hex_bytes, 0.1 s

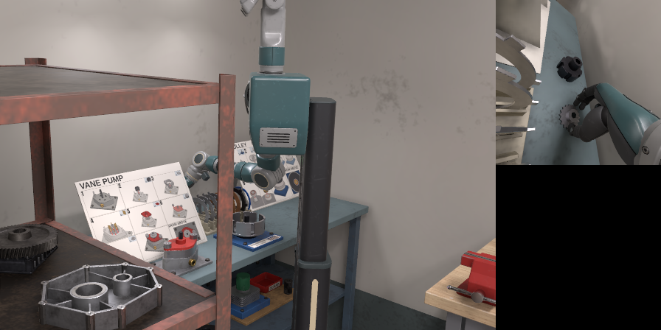R -263 675 2060, -4 100 8, -94 -2 -34, 38, tips 15 20 125, 24 73 125, 6 73 125, -10 40 66, -22 39 59. Base. Camera 706, 1 23 97, 100 -3 0

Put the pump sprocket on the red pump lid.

8017FF819800800800B82800800800800800800800800800800800800800800800800800800
